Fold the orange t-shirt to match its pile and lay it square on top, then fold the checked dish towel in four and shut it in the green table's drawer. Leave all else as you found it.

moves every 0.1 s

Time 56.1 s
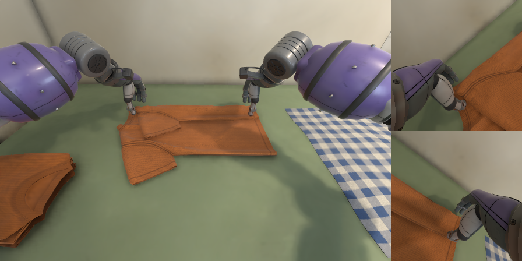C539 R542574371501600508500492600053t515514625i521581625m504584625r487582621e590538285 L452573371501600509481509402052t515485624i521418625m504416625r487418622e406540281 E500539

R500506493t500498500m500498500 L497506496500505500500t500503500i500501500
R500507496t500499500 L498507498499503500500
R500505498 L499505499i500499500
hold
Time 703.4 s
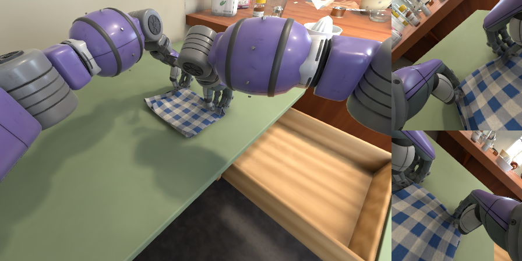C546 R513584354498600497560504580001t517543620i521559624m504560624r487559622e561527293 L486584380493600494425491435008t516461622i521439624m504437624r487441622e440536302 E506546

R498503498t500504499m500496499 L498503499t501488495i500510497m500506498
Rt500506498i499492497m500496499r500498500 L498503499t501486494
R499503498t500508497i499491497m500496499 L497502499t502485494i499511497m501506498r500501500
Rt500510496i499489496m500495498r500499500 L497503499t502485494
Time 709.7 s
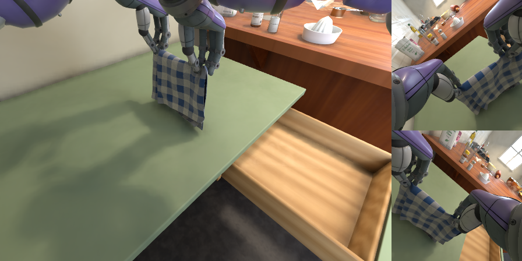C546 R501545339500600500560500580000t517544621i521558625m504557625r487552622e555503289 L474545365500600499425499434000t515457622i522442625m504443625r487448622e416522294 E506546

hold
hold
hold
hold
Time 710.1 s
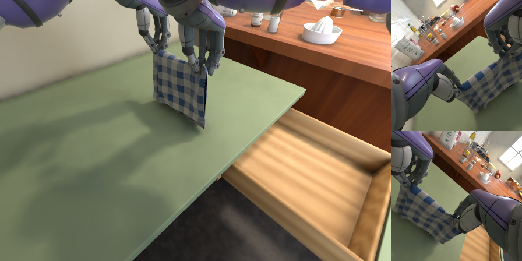C546 R501545339500600500560500580000t517544621i521558625m504557625r487552622e555503289 L474545365500600499425499434000t515457622i522442625m504443625r487448622e416522294 E506546

hold
hold
hold
hold
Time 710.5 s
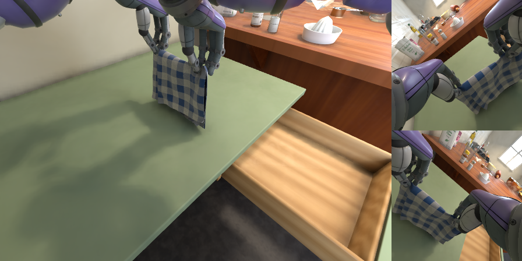C546 R501545339500600500560500580000t517544621i521558625m504557625r487552622e555503289 L474545365500600499425499434000t515457622i522442625m504443625r487448622e416522294 E506546

hold
hold
hold
hold
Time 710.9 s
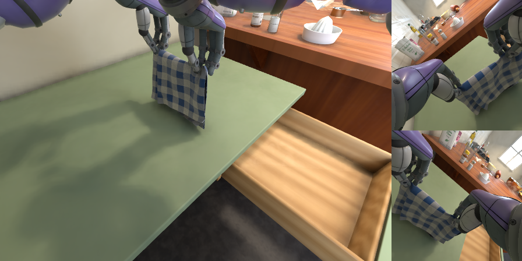C546 R501545339500600500560500580000t517544621i521558625m504557625r487552622e555503289 L474545365500600499425499434000t515457622i522442625m504443625r487448622e416522294 E506546

hold
hold
hold
hold
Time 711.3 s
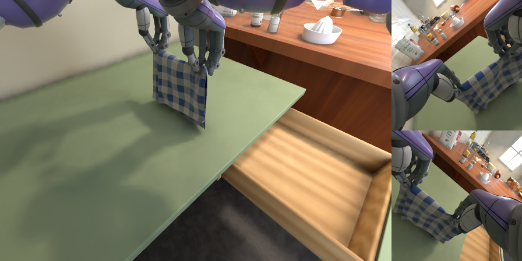C546 R501545339500600500560500580000t517544621i521558625m504557625r487552622e555503289 L474545365500600499425499434000t515457622i522442625m504443625r487448622e416522294 E506546

hold
hold
hold
hold
hold
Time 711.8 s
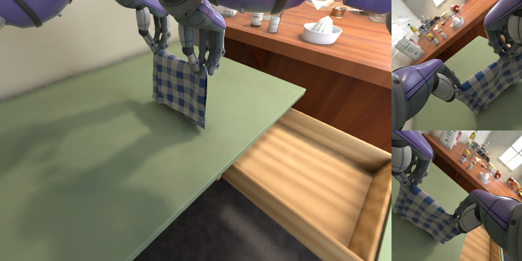C546 R501545339500600500560500580000t517544621i521558625m504557625r487552622e555503289 L474545365500600499425499434000t515457622i522442625m504443625r487448622e416522294 E506546

hold
hold
R502500498500499500500 L501499497501499500500
R504500496500498500500 L503499494501498500500
R507499494500496501500 L504499491500497500500
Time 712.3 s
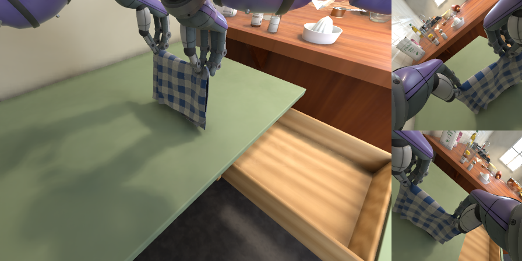C546 R502545338500600500559500581000t517544621i521558625m504557625r487552622e556503289 L475545364500600500426500433000t515457622i522442625m504443625r487448622e415522294 E506546

R508499493500495501500 L505500489500496500500
R510500492500495500500 L506500486500495500500
R510500490501495500500 L506499485500494499500
R511500490500494500500 L507499484500494499500
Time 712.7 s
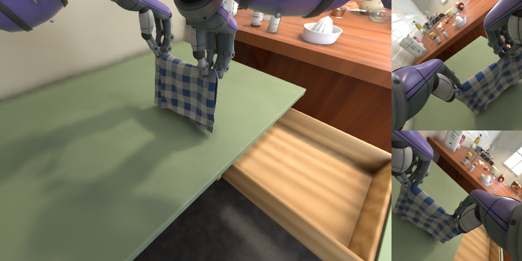C546 R506545334499600501552500585000t517544621i521558625m504557625r487552622e563504288 L477544358500600500431500427000t515457622i522442625m504443625r487448622e412522292 E506546

R511499490500494500500 L507499484500494500500
R511499491500494500500e518496493 L507500484500494500500
R511499491500494500500e518497493 L507499484500494500500e494495496
R511499491499494500500 L506499485500494500500e495494496
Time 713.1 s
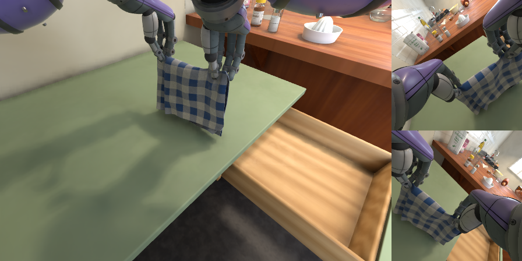C546 R511544331500600501545500590000t517544621i521558625m504557625r487552622e571502286 L480544352500600501438501422000t515457622i522442625m504443625r487448622e409521290 E506546

R511500490499494500500 L507498484500494500500
R511500491500494500500 L507500484499494500500
R511500491500494500500 L507500484499494500500
R511499491500494500500 L507499485500494500500
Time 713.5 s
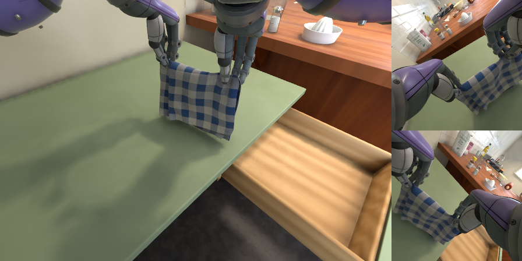C546 R515544327499600501538500593000t517544621i521558625m504557625r487552622e578503283 L483544346500600500444500417000t515457622i522442625m504443625r487448622e408519289 E506546

R511499491499494500500 L507499485500495500500
R511499491499494500500 L507499484500495500500
R511500491500494500500 L507500484500494500500
R510500491500495500500 L507499484500494500500
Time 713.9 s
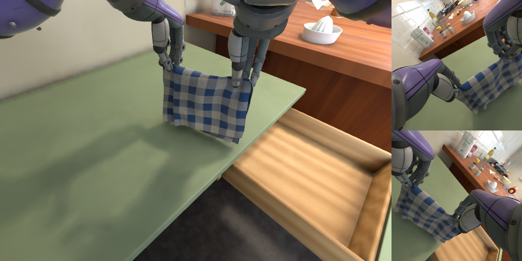C546 R520544323499600500528500596000t517544621i521558625m504556625r487552622e585505280 L486544339500600501452501412000t515457622i522443625m504443625r487448622e408518289 E506546

R510499491500495500500 L507499485499494500500
R510499491500494500500 L507499484499494500500
R510499492500494500500 L507500485500495500500
R509499492500495500500 L507500486500495501500e504494501
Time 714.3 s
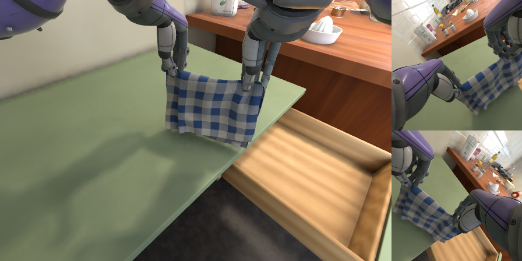C546 R524543320499600500521500598000t517544621i521558625m504556625r487552622e591506276 L489543332500600501459501409000t515457622i522443625m504443625r487448622e409517289 E506546

R508499493500496500500 L506500488500496500500e505492501
R506500495500496500500 L505499490500496500500
R504500496 L503499492
R502500498499499500500
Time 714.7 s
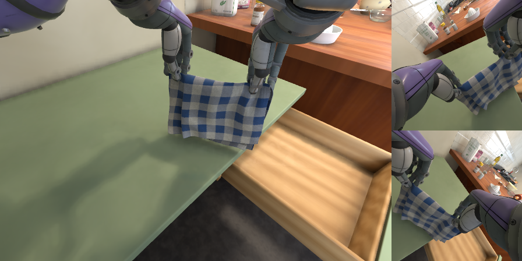C546 R526543317499600500516500599000t517544621i521558625m504556625r487552622e595507274 L491543328500600501463501407000t515457622i522443625m504443625r487448622e410515289 E506546

hold
L500500500
hold
L500500500500499500500
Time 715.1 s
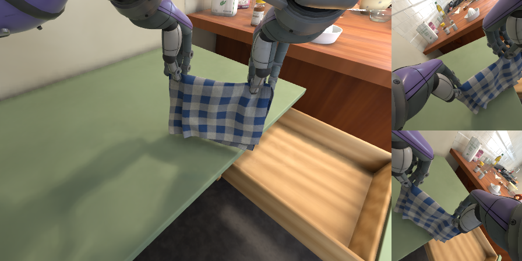C546 R526543317499600500516500599000t517544621i521558625m504556625r487552622e595507274 L491543328500600500463500407000t515457622i522443625m504443625r487448622e410515289 E506546

hold
hold
hold
hold
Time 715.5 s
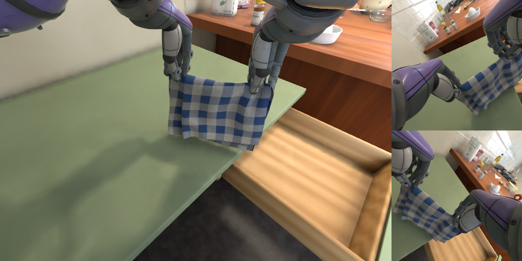C546 R526543317499600500516500599000t517544621i521558625m504556625r487552622e595507274 L491543328500600500464500407000t515457622i522443625m504443625r487448622e410515290 E506546

B500500496
B499501485
B497502469
B495504453
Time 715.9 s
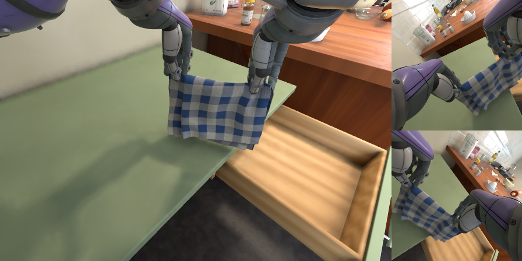C546 R526543317499600500516501599000t517544621i521558625m504556624r487552622e594507276 L491543328500600500464500407000t515457622i522443625m504443625r487448622e409515288 E506546

B494505441
B494506433
R500500500 B494506428
B494506426
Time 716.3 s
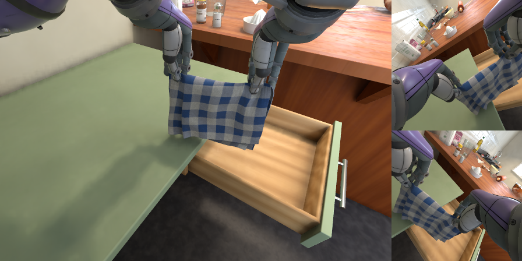C546 R526543317499600500516500599000t517544621i521558625m504556625r487552622e593507277 L491543328500600500464500407000t515457622i522443625m504443625r487448622e408515287 E506546

B494506425
B494505433
B495504440
L500500500 B496504452
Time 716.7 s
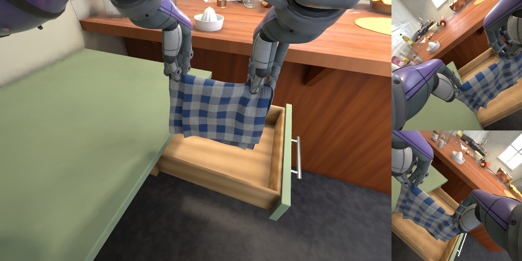C546 R526543317499600500516500599000t517544621i521558625m504556625r487552622e594507276 L491543328500600500464500407000t515457622i522443625m504443625r487448622e409515288 E506546

B497503466
B498502482
hold
hold
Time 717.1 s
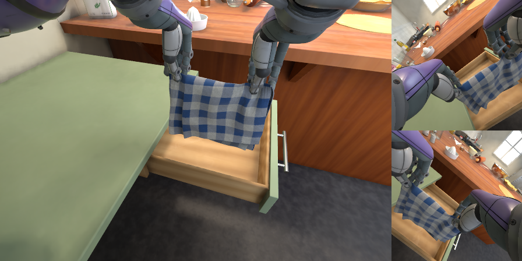C546 R526543317499600500516500599000t517544621i521558625m504556625r487552622e595507274 L491543328500600500464500407000t515457622i522442625m504443625r487448622e410515290 E506546

B500500500
hold
hold
hold
hold
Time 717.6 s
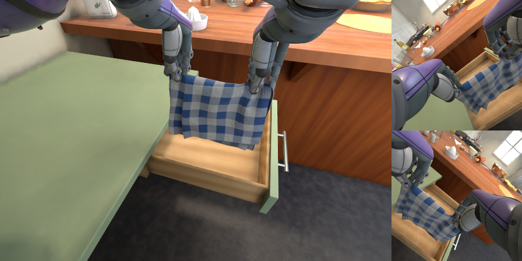C546 R526543317499600500516500599000t517544621i521558625m504556625r487552622e595507274 L491543328500600500464500407000t515457622i522442625m504443625r487448622e410515290 E506546

R500503500 L500503500
R500506499 L500506499
R500510499 L500510499
R500513499 L500513498
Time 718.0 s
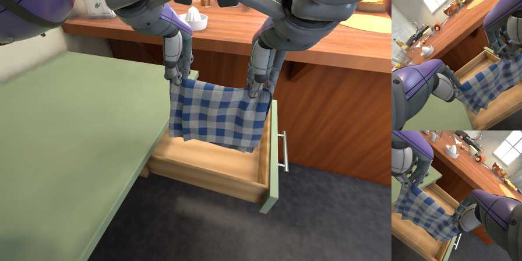C546 R526546317499600500516500599000t517544621i521558625m504556625r487552622e595508274 L491546328500600501464501407000t515457622i522442625m504443625r487448622e410516290 E506546

R501516499 L500516498
R501517498 L500517498
R500516498 L500517499
R500518498500499499500 L500518498
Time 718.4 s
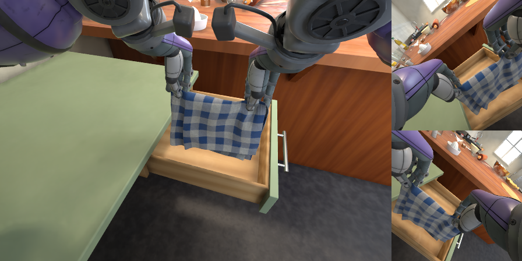C546 R526553316499600500516500599000t517544621i521558625m504556625r487552622e596511274 L491553327500600501464501407000t515457622i522442625m504443625r487448622e409519290 E506546

R500517499 L500517498
R500517498500500500500 L500517498
R500517499 L500517498
R500518499e501506501 L500518499
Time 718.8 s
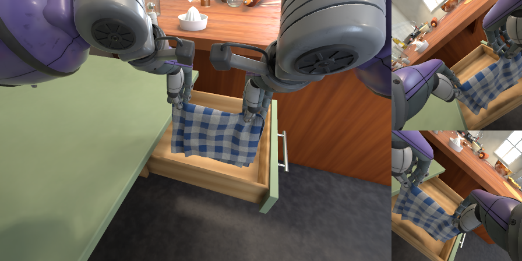C546 R526559316500600500516500599000t517544621i521558625m504556625r487552622e597515275 L491559327500600500464500407000t515457622i522442625m504443625r487448622e408523290 E506546

R500518499 L499518499
R500518498 L499518498e499506499
R499518498 L499518498e499506499
R499518498 L500518499e498506499
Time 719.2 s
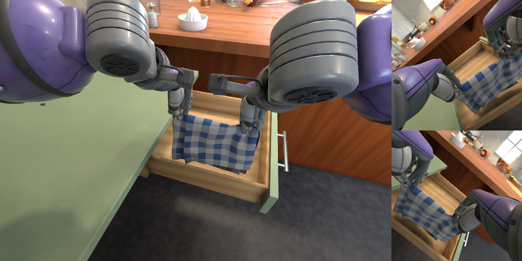C546 R526567315500600500516500599000t517544621i521558625m504556625r487552622e597518275 L491567326500600500464500407000t515457622i522442625m504443625r487448622e407526289 E506546

R499518499 L500518499
R500518499 L500517499
R500517499 L500517499
R500516501 L500516501
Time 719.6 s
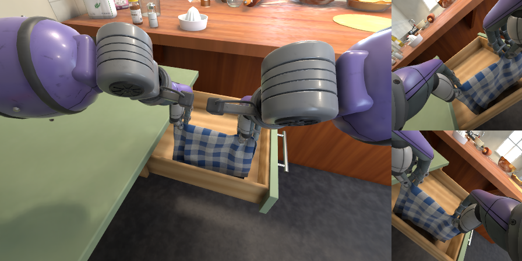C546 R526575315500600500516500599000t517544621i521558625m504556625r487552622e597523276 L491575326500600500464500407000t515457622i522442625m504443625r487448622e407530289 E506546

R501514505 L501514505
R503513509 L503514509
R505513512 L504513512
R505512513 L504513513
